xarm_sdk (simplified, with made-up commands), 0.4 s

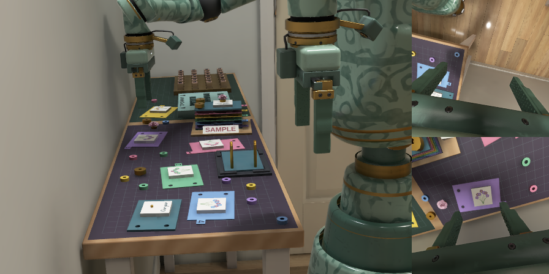R 530 -150 102, -1 0 -100, 22 97 0, 66. L 332 436 177, -1 -2 -100, 12 99 -2, 110. Base. Camera 589 1147 406, -15 -94 -30, -98 17 -5
right.set_servo_cartesian([530.2, -150.2, 102.4, -179.8, -0.3, 167.1])
right.set_gripper_position(510)
left.set_servo_cartesian([331.9, 435.7, 177.0, -179.0, -0.4, 172.9])
left.set_gripper_position(850)
base.move(0.0, 0.0, 0.0)

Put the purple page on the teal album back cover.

right.set_servo_cartesian([534.6, -149.5, 61.7, -180.1, 0.0, 163.1])
left.set_servo_cartesian([331.6, 435.6, 177.1, -179.0, -0.4, 172.9])
